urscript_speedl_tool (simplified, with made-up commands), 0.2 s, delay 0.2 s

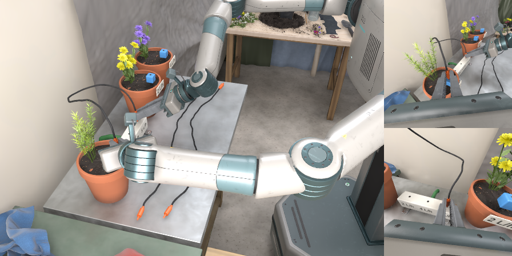R -189 793 1044, -84 54 11, 13 0 99, 11. L -208 683 770, -39 50 78, 90 0 44, 11. Base. Camera 879, -1 63 77, 100 1 0

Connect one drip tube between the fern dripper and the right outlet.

right: speedl(in_tool([-0.065, -0.004, 0.037, 0.00, -0.14, 0.01]), a=5)
right: rq_move(255)
left: speedl(in_tool([-0.073, -0.001, 0.035, -0.04, -0.11, -0.04]), a=5)
left: rq_move(255)
set_base([0.000, -0.001, 0.00])
